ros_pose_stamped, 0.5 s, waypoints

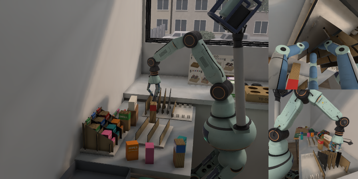R 386 -261 120, -7 1 -100, -98 17 7, 25, tips 0 -20 146, 17 10 147, -18 10 147. Base. Camera 451 1712 750, 4 -96 -29, -100 -5 1
pose: {position: {x: 0.3865, y: -0.2606, z: 0.1200}, orientation: {x: 0.643, y: -0.765, z: -0.025, w: 0.025}}
gripper: {position: 0.0249}
thumb: {thumb_x: 0.0000, thumb_y: -0.0202, thumb_z: 0.1464}
index: {index_x: 0.0174, index_y: 0.0101, index_z: 0.1466}
middle: {middle_x: -0.0181, middle_y: 0.0105, middle_z: 0.1466}
base: {forward: 0.0000, left: 0.0000, turn_left: 0.000}

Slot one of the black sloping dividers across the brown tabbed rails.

pose: {position: {x: 0.3865, y: -0.2606, z: 0.1130}, orientation: {x: 0.643, y: -0.765, z: -0.025, w: 0.025}}
gripper: {position: 0.0188}
thumb: {thumb_x: 0.0000, thumb_y: -0.0152, thumb_z: 0.1464}
index: {index_x: 0.0134, index_y: 0.0081, index_z: 0.1466}
middle: {middle_x: -0.0141, middle_y: 0.0085, middle_z: 0.1466}
